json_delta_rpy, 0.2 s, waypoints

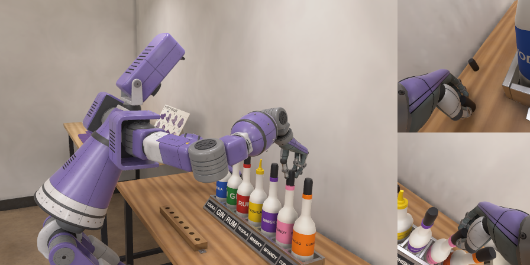R 527 -394 308, 0 0 -100, 100 1 0, 18, tips 15 29 124, 25 61 125, 7 62 126, -10 43 56. L 648 148 38, 0 0 -100, -86 51 0, 23, tips 15 -27 125, 24 -65 125, 6 -64 126, -10 -40 66. Base. Camera -275 -1291 703, 44 87 -22, 89 -45 2

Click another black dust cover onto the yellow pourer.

{"right": {"position": {"x": 0.0, "y": 0.2, "z": 0.6}, "rotation": {"roll": -0.2, "pitch": 0.3, "yaw": 0.1}, "grip": 0.04, "thumb": {"thumb_x": 4.1, "thumb_y": 26.7, "thumb_z": -9.9}, "index": {"index_x": -3.0, "index_y": -13.7, "index_z": -5.0}, "middle": {"middle_x": -1.7, "middle_y": -11.9, "middle_z": -5.7}, "ring": {"ring_x": 0.0, "ring_y": 0.1, "ring_z": 0.0}}, "left": {"position": {"x": -0.1, "y": 0.2, "z": 0.1}, "rotation": {"roll": -0.2, "pitch": -0.3, "yaw": -0.6}, "grip": 0.06, "thumb": {"thumb_x": -0.1, "thumb_y": -2.3, "thumb_z": -0.1}, "index": {"index_x": 0.0, "index_y": 5.0, "index_z": 0.0}, "middle": {"middle_x": 0.0, "middle_y": 2.8, "middle_z": -0.2}, "ring": {"ring_x": 0.0, "ring_y": 0.0, "ring_z": -0.5}}, "base": {"forward": -0.2, "left": 0.0, "turn_left": 0.0}}
